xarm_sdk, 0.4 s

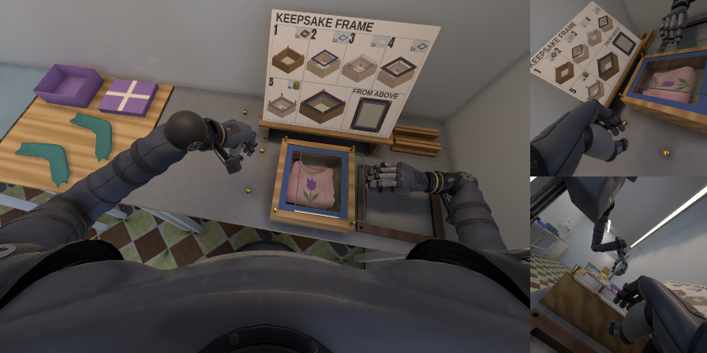R 341 -322 873, 12 73 -67, 6 67 74, 30, tips 15 24 124, 21 69 126, 4 69 125, -12 70 122, -27 72 109. L 407 57 953, 0 0 -100, -71 71 0, 12, tips 15 -33 125, 21 -60 126, 4 -60 125, -13 -61 121, -27 -63 109. Base. Head 0 66. Camera 110 0 1468, 41 0 -91, 0 -100 0
right.set_servo_cartesian([341.1, -321.7, 873.0, 132.2, 2.1, 172.3])
right.set_gripper_position(266)
right.move_thumb(15.1, 24.2, 124.1)
right.move_index(21.4, 69.3, 125.8)
right.move_middle(4.2, 69.1, 125.1)
right.move_ring(-12.1, 69.8, 122.0)
right.move_little(-27.4, 71.9, 109.4)
left.set_servo_cartesian([407.2, 57.3, 953.3, -180.0, -0.1, -134.9])
left.set_gripper_position(103)
left.move_thumb(15.5, -33.5, 124.6)
left.move_index(21.0, -60.2, 125.6)
left.move_middle(4.0, -60.2, 125.4)
left.move_ring(-12.7, -60.6, 121.4)
left.move_little(-27.1, -62.7, 109.0)
base.move(0.0, 0.0, 0.0)
head.move(-0.1, 65.9)

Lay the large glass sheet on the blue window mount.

right.set_servo_cartesian([338.2, -332.9, 873.4, 140.0, 0.4, 170.7])
right.set_gripper_position(265)
right.move_thumb(15.1, 23.6, 124.2)
right.move_index(21.4, 69.1, 125.7)
right.move_middle(4.2, 68.6, 125.1)
right.move_ring(-12.0, 70.0, 122.0)
right.move_little(-27.3, 72.1, 109.4)
left.set_servo_cartesian([407.0, 57.3, 953.4, -180.0, 0.0, -134.9])
left.set_gripper_position(104)
left.move_thumb(15.6, -33.4, 124.6)
left.move_index(21.2, -60.6, 125.8)
left.move_middle(4.3, -59.9, 125.6)
left.move_ring(-12.7, -60.5, 121.4)
head.move(0.0, 65.9)
